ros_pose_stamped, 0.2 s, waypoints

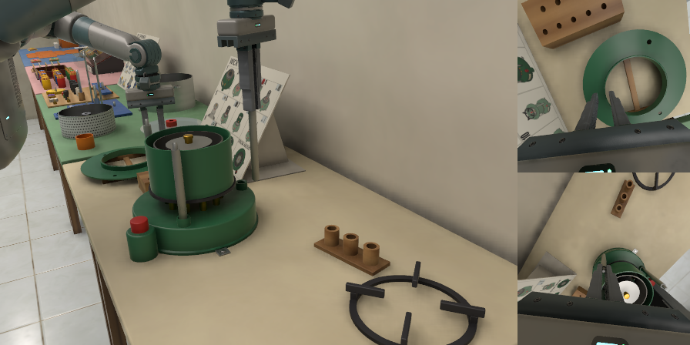R 556 29 1053, 0 -1 -100, -77 -64 0, 8. L 378 469 858, 0 0 -100, -100 0 0, 26. Base. Camera 321 -879 1274, 24 90 -37, 96 -28 -5
right_pose: {position: {x: 0.5558, y: 0.0294, z: 1.0529}, orientation: {x: 0.905, y: -0.425, z: 0.003, w: 0.003}}
right_gripper: {position: 0.0077}
left_pose: {position: {x: 0.3780, y: 0.4685, z: 0.8576}, orientation: {x: 0.706, y: -0.708, z: 0.000, w: 0.000}}
left_gripper: {position: 0.0265}
base: {forward: 0.0000, left: 0.0000, turn_left: 0.000}

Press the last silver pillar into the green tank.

right_pose: {position: {x: 0.5358, y: 0.0656, z: 1.0560}, orientation: {x: 0.905, y: -0.425, z: 0.001, w: 0.001}}
right_gripper: {position: 0.0000}
left_pose: {position: {x: 0.3780, y: 0.4684, z: 0.8576}, orientation: {x: 0.706, y: -0.708, z: 0.000, w: 0.000}}
base: {forward: 0.0000, left: -0.0001, turn_left: 0.000}
